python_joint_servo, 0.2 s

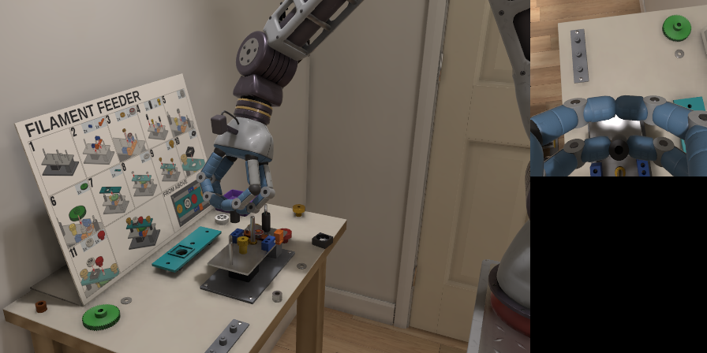R joints -1 19 117 41 48 -22, 770 134 142, 5 49 -87, 99 -10 0, 0, tips 18 -8 131, 18 4 130, -18 13 130, -18 -14 130. Torso joints 383. Base. Camera 396 762 495, 41 -83 -37, -90 -44 -1
arm.servo_j([-0.024, 0.328, 2.041, 0.715, 0.843, -0.376])
arm.gripper.move(0.000)
arm.move_thumb(0.018, -0.008, 0.131)
arm.move_index(0.018, 0.004, 0.130)
arm.move_middle(-0.018, 0.013, 0.130)
arm.move_ring(-0.018, -0.014, 0.130)
torso.move(0.383)
base.move(0.000, 0.000, 0.000)

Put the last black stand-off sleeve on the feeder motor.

arm.servo_j([-0.072, 0.347, 2.027, 0.710, 0.871, -0.422])
arm.move_thumb(0.018, -0.007, 0.130)
arm.move_index(0.018, 0.002, 0.130)
arm.move_middle(-0.018, 0.009, 0.129)
arm.move_ring(-0.018, -0.010, 0.129)
